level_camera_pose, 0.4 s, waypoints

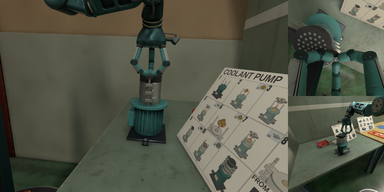R 22 59 538, 1 100 0, -9 0 -100, 12, tips 0 -15 137, 12 7 137, -12 7 137. Base. Camera 287, 1 23 97, 100 -5 0
R506515385501600500491500400012t500500500i500500500m500500500 B500500500

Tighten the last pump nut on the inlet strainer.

R506515384500600499435500424000t500509494i488493491m512493491
